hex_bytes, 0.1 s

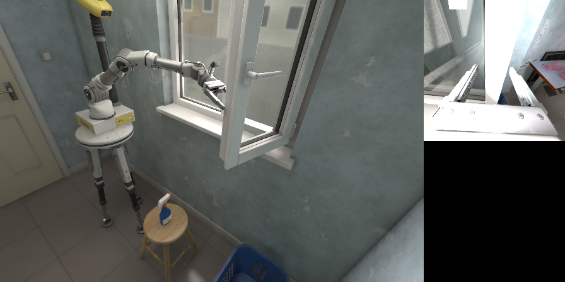R 88 284 698, 57 29 -77, -81 0 -59, 72. Camera 1616, 3 55 84, 100 -6 0

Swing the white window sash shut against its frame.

8007FB800800800800999
